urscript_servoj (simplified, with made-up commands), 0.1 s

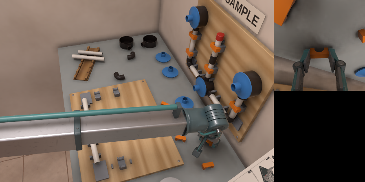R joints 6 84 266 268 14 -71 -47, 1093 -53 873, 26 20 -95, -62 79 0, 39. Torso joints 696. Base. Camera 682 -455 1662, 20 66 -72, 96 -28 1
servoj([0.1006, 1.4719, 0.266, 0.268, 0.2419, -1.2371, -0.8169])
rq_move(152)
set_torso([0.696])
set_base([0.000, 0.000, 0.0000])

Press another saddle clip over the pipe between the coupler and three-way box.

servoj([0.1006, 1.4790, 0.266, 0.267, 0.2412, -1.2440, -0.8151])
rq_move(181)
set_base([0.000, 0.000, -0.0004])
